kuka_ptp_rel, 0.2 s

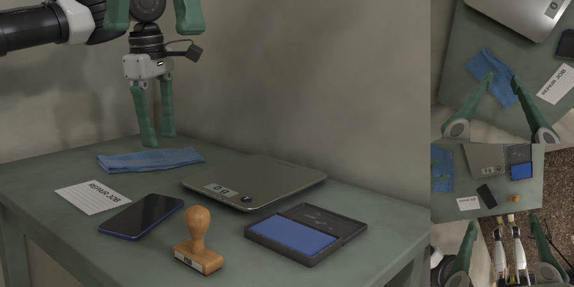R joints 156 -2 -128 101 -45 30 -167, 512 -24 283, 0 0 -100, 0 -100 0, 124. L joints 64 -5 1 70 -18 -101 -53, 702 217 66, 10 -2 -99, -95 -28 -9, 43. Torso joints 449. Camera 206 -439 292, 67 68 -29, 71 -70 0

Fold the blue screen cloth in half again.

R: PTP_REL {A1 0.02, A2 0.03, A3 0.01, A4 0.05, A5 0.00, A6 -0.02, A7 0.01}
L: PTP_REL {A1 -2.92, A2 -0.57, A3 0.77, A4 5.83, A5 -6.82, A6 -3.44, A7 -8.33}
L: GRIP(34.6)
